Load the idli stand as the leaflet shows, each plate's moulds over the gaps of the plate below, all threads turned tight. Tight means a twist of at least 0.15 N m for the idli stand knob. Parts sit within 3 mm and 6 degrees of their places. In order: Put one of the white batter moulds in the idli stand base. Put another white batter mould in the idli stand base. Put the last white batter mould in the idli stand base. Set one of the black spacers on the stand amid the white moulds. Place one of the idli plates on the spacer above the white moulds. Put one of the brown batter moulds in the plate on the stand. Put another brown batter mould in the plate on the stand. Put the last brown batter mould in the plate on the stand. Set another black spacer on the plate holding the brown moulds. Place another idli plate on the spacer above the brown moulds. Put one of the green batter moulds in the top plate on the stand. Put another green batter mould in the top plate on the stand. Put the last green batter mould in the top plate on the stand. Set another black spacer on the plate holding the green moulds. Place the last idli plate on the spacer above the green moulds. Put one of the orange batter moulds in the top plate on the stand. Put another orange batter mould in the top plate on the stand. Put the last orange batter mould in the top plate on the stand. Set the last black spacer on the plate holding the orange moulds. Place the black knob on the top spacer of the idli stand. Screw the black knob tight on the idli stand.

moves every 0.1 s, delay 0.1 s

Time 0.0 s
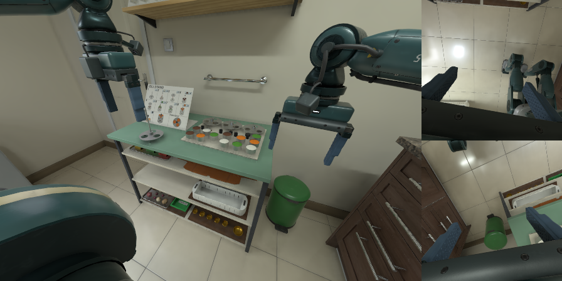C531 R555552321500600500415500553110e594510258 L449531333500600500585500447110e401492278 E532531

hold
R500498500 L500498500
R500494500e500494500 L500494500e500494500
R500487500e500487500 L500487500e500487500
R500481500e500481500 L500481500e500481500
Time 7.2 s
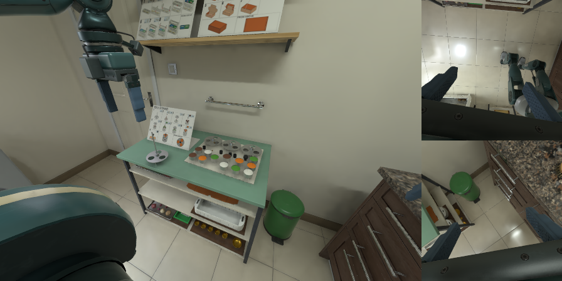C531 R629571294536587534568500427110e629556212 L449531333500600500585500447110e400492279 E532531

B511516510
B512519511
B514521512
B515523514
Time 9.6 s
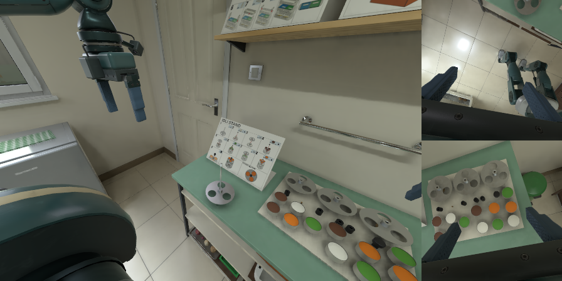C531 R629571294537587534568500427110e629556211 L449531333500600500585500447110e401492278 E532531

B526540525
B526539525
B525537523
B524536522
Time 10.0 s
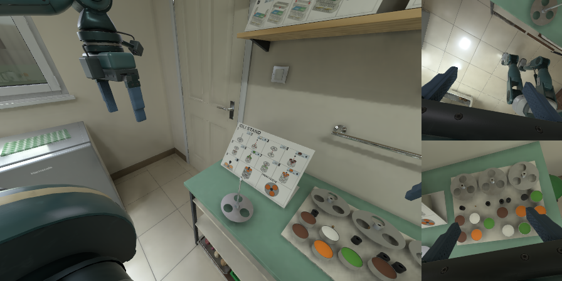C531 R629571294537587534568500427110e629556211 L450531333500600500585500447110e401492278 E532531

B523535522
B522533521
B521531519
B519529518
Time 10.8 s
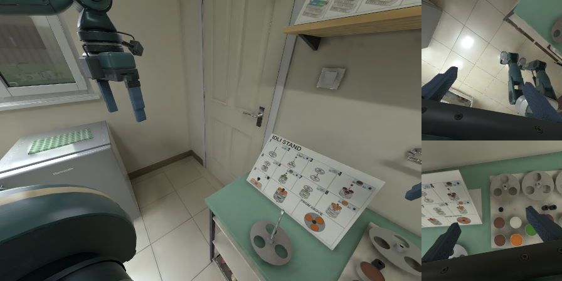C531 R629571294537587534568500427110e629556211 L450531333500600500585500447110e401492278 E532531

B512517511
B511515510
B509513508
B507511506
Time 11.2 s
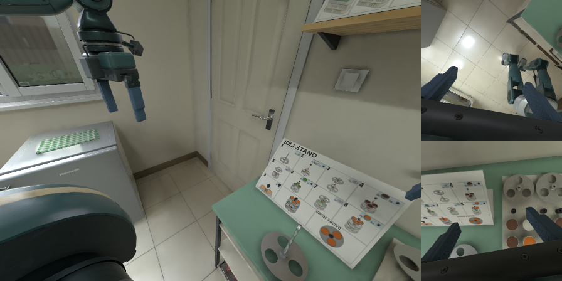C531 R629571294537587534568500427110e629556211 L449531333500600500585500447110e401492278 E532531

B505508504
B503505503
hold
hold
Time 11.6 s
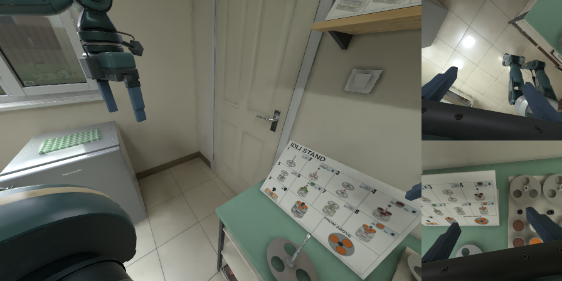C531 R629571294537587534568500427110e629556211 L450531333500600500585500447110e401492278 E532531

hold
E494501
E475504
E445509
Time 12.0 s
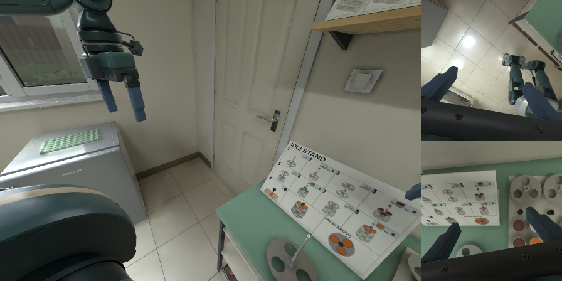C531 R628571295536587534569500427110e629556212 L449531333500600500585500447110e400492278 E532531

E410515
E380519
E358523
E349524
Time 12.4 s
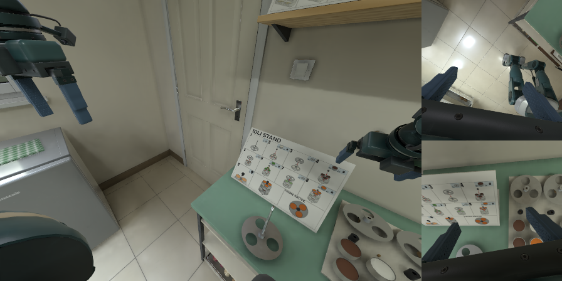C534 R603570330524587544587500451110e628555251 L420530313500600500597500475110e390491246 E514533

E353524
E369521
E396517
E433511
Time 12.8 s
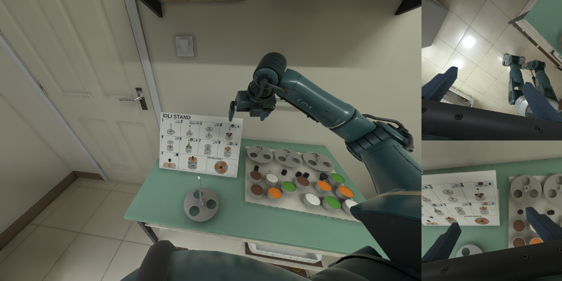C539 R526568370495587550599500510110e592553321 L386528251500600500593500536110e400489179 E479539

hold
hold
hold
hold
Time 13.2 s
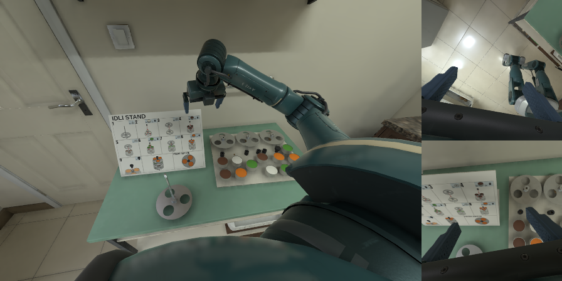C541 R493567372484587547595500533110e569552339 L384527225500600500583500556110e414488158 E466541

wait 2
R504506500498497499500
R508514499496494498492
R517527499492489497500
R523537498490484495486
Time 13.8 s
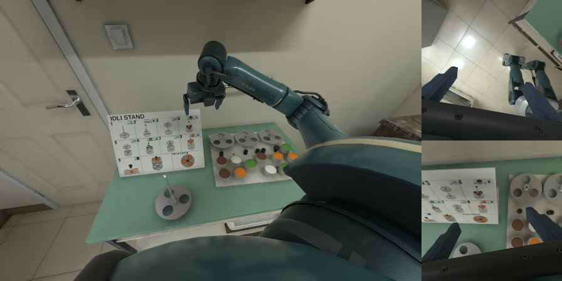C542 R494569372483588544593500537109e571552339 L384527224500600500583500556110e415488157 E466541

R529545498488480493500
R532549498487479492493
R533550498487479491500
R533550498488478490493
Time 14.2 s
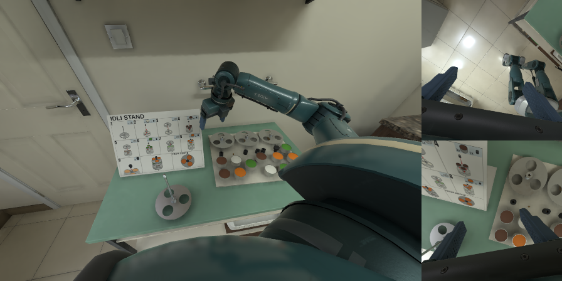C542 R503584371482595527582499557091e582555333 L384527224500600500583500556110e415488157 E466541

R534550498489478488500
R535549499491478487493
R535548499492478487500
R535548500492478487495
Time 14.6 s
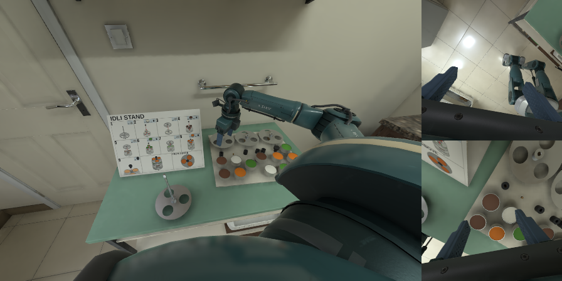C542 R519608371494600505558500582073e587557330 L384527224500600500583500556110e415488157 E466541

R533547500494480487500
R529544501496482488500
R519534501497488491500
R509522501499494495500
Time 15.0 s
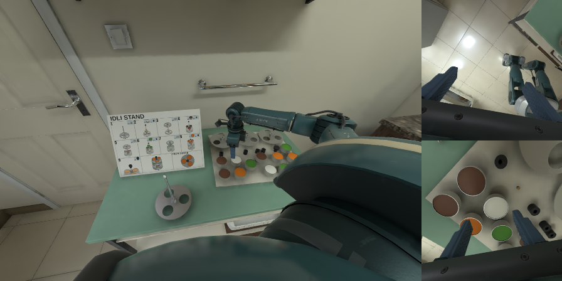C542 R532625370510599496535500594068e586561329 L384527224500600500583500556110e415488157 E466541

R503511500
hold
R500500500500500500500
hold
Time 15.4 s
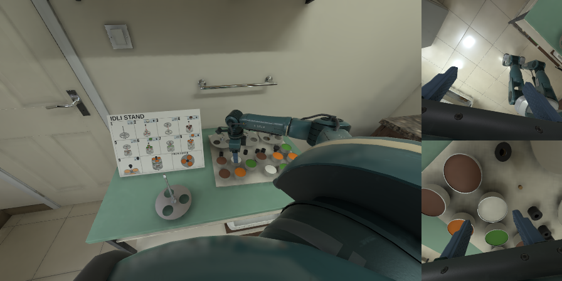C542 R535633371517598496526500596068e585563329 L384527224500600500583500556110e415488157 E466541

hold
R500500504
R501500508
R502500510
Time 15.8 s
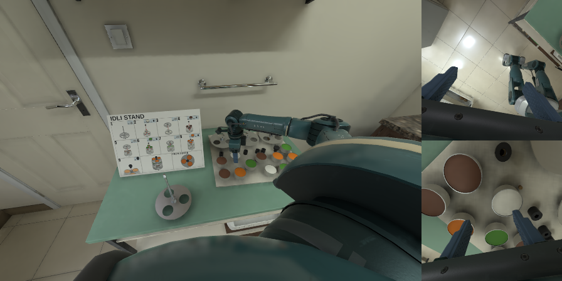C542 R535633371517598495526500596068e585563329 L384527224500600500583500556110e415488157 E466541

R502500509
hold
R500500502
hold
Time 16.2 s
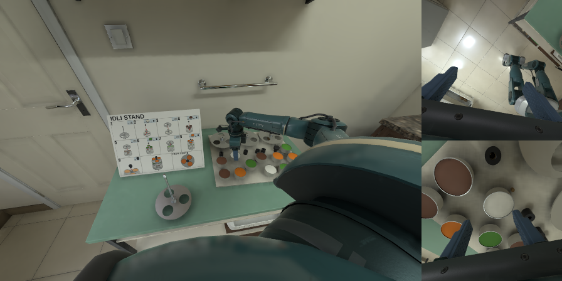C542 R536633375517598495526500596068e583564330 L384527224500600500583500556110e415488157 E466541

hold
R500504504
R500508508
R500516509
R501522508
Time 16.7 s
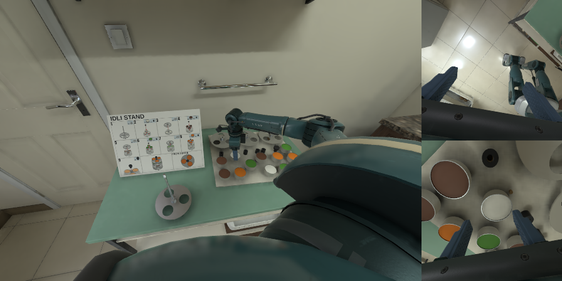C542 R536635376517598495526500596068e582564331 L384527224500600500583500556110e415488157 E466541

R500521505
R500514502
R500507500
hold
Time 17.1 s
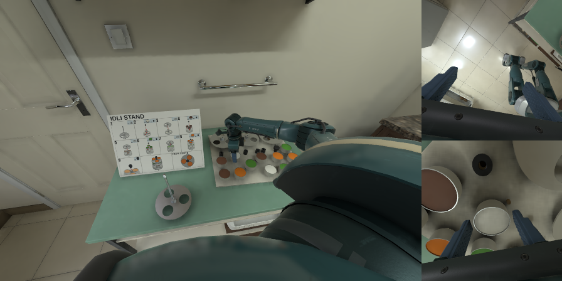C542 R536643379517598495526500596068e579568331 L384527224500600500583500556110e415488157 E466541

hold
R500500500500500500460
R500500500500500500460
R500500500500500500460
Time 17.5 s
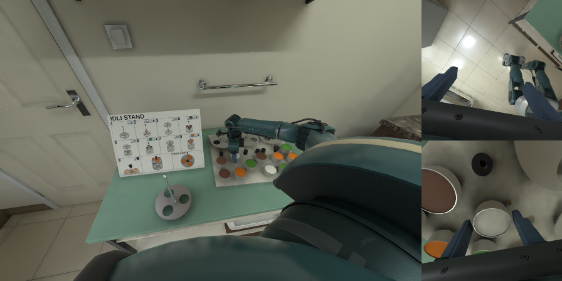C542 R536643379517598495526500596067e579568331 L384527224500600500583500556110e415488157 E466541

R500500500500500500460
R500500500500500500490
R500500500500500500490
R500500500500500500490
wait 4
R500491500
R499481500
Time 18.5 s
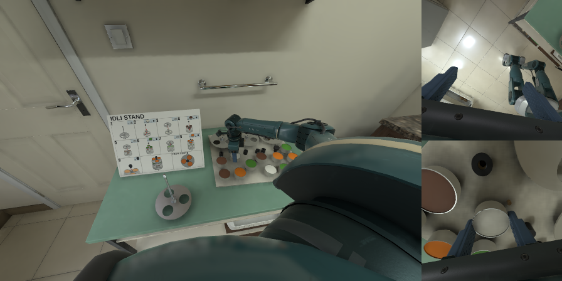C542 R536643379517598495526500596054e579568331 L384527224500600500583500556110e415488157 E466541

R498469498500499500500
R495463492500496500500
R488472478500490500500
R479487464500484500500
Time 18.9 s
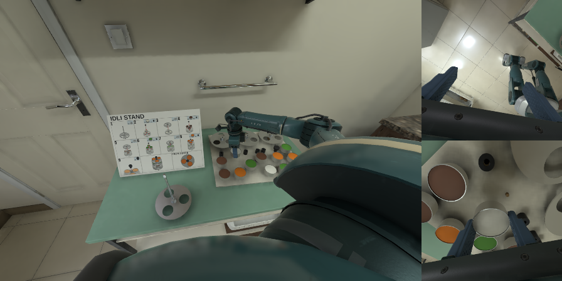C542 R535632377517598496524500597054e582564331 L384527224500600500583500556110e415488157 E466541

R476498456499482500500
R475501455499481500500
R475501457500481500500
R474501456500481500500
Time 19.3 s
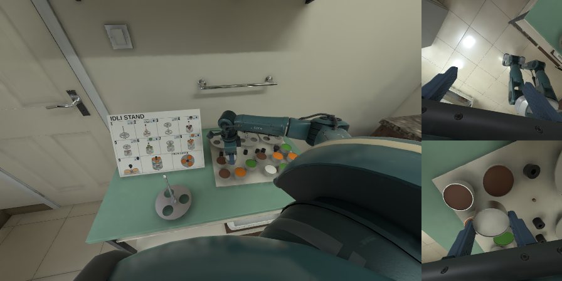C542 R526629361517598500500500600054e584563330 L384527224500600500583500556110e415488157 E466541

R474501456499481500500
R474500456499481500500
R475500456500481500500
R475500456500481500500e479510506
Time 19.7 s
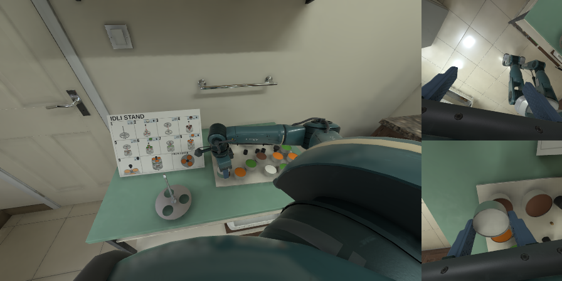C542 R515629343517598505472500596054e580567331 L384527224500600500583500556110e415488157 E466541

R475501457500481500500
R474501457500481500500
R474501456499481500500
R474500457499481500500
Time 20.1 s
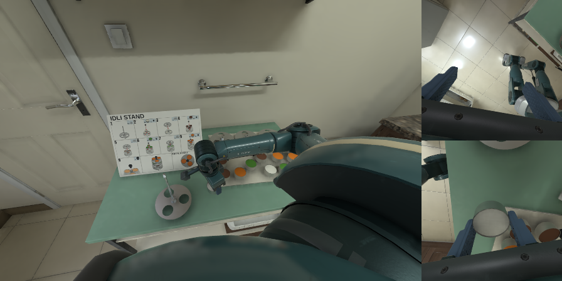C542 R504629324514598510446499584054e570572333 L384527224500600500583500556110e415488157 E466541

R472500459500481500500
R468500463500481500500e453507504
R460500473500482500500e446495507
R453500484499483500500e444488506
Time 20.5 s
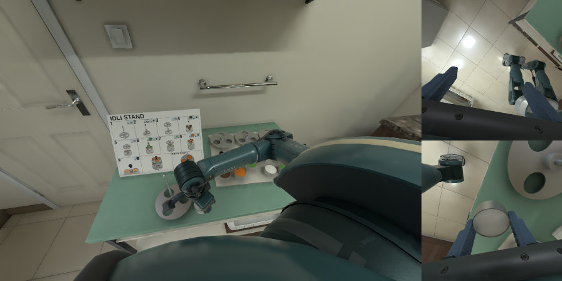C542 R492629307511598513425500566054e553578334 L384527224500600500583500556110e415488157 E466541

R448500498499485500500
R448501511500488500500
R452507517500491501500
R459514516500493501500
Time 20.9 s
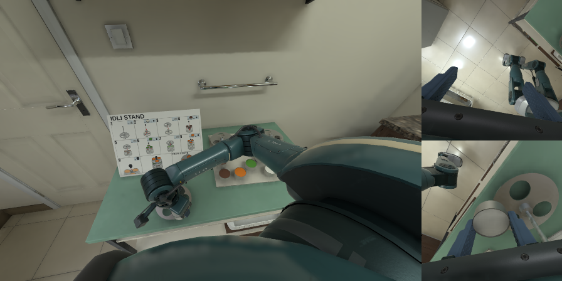C542 R472630305509598515413501549054e532574334 L384527224500600500583500556110e415488157 E466541

R476518510500496501500
R491518504
R500513501
hold
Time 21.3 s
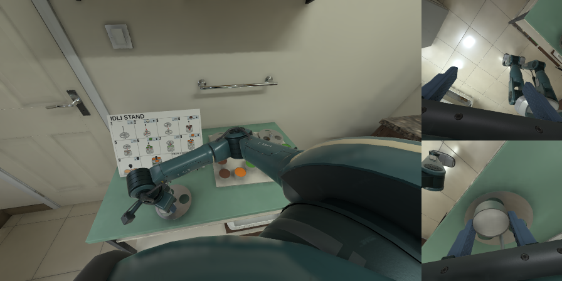C542 R461636309508598516410500543054e525575332 L384527224500600500583500556110e415488157 E466541

hold
hold
R499501501
R498503502
R498504502
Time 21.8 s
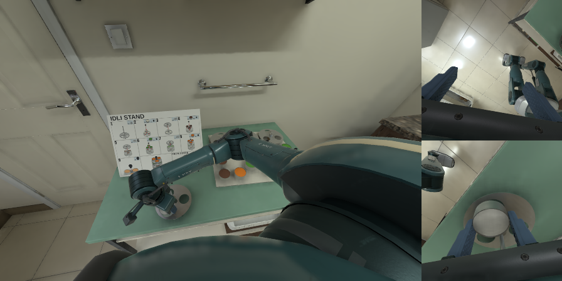C542 R461638310507599516410500543054e525576332 L384527224500600500583500556110e415488157 E466541

R499505501
R499505500
R499506500
R500506500
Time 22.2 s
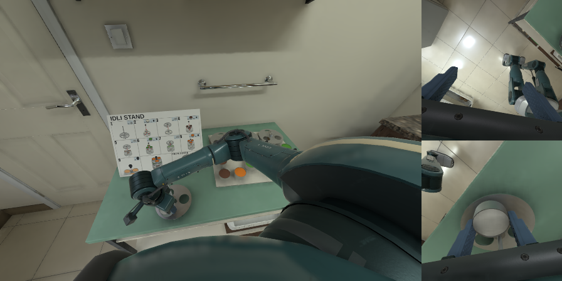C542 R460640310507598516410500543054e524576331 L384527224500600500583500556110e415488157 E466541

R500506500
R500504500
R500502500
hold
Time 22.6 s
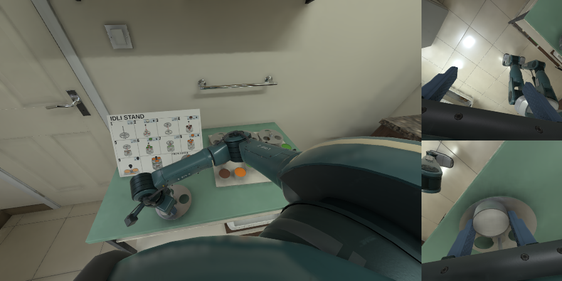C542 R460642310508598516410500543054e524577331 L384527224500600500583500556110e415488157 E466541

hold
R500500500
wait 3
R500500500500500500511
hold
hold
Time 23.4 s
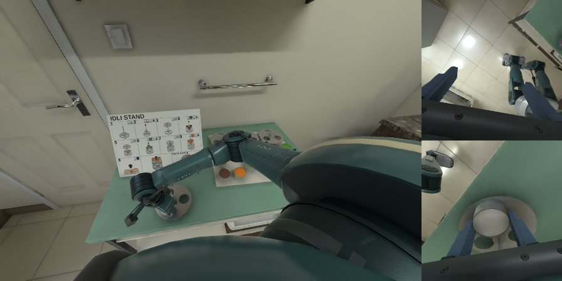C542 R460642310507598516410500543054e524577331 L384527224500600500583500556110e415488157 E466541

hold
R500497500
R500491500
R501481499
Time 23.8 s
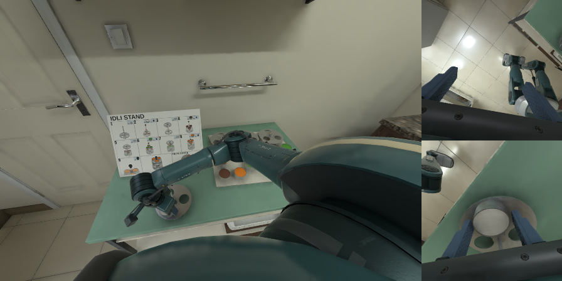C542 R460641310508598516410500543065e524577331 L384527224500600500583500556110e415488157 E466541

R503469496
R514468491498501501500
R534485484495503502500
R551502484492505504503
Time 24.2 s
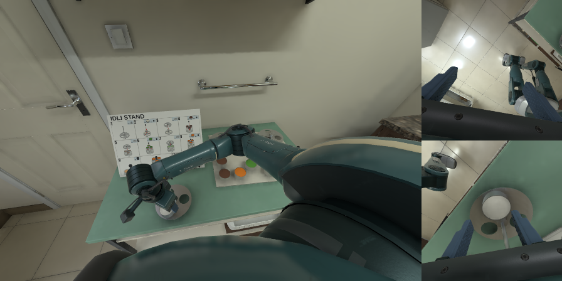C542 R464630308506599514410499544065e526573334 L384527224500600500583500556110e415488157 E466541

R560508492490507505500
R560507505489508506500
R556505518488508506500
R554503527488508507500
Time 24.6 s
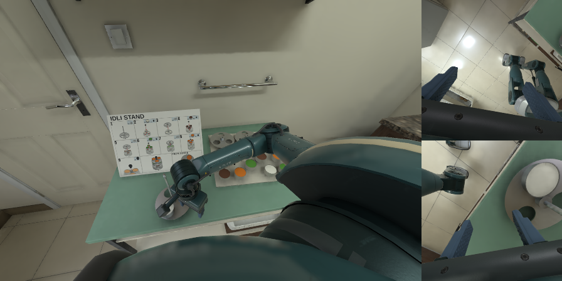C542 R488632306499600499415499552068e553573336 L384527224500600500583500556110e415488157 E466541

R551501533489508507500
R550501534489508507500
R550501535489509508500
R549500534490509509500
